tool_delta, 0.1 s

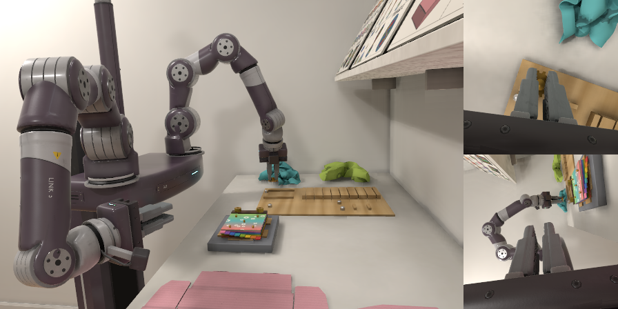R -141 209 658, 59 -2 81, 1 100 1, 12. L 131 295 1295, 1 91 41, 100 0 -3, 13. Base. Camera 356, -1 16 99, 100 6 0

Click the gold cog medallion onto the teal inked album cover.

R500500500 L498493446492495523487 B500500500
